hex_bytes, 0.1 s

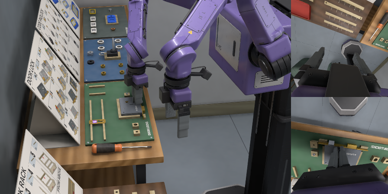R -45 962 1586, -1 100 0, 45 0 -89, 7. L 75 751 1114, 0 100 0, -27 0 96, 94. Base. Camera 993, -1 51 86, 100 1 0

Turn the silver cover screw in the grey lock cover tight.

7FC8048018077FBAD4FFF800800800800800800000800800800
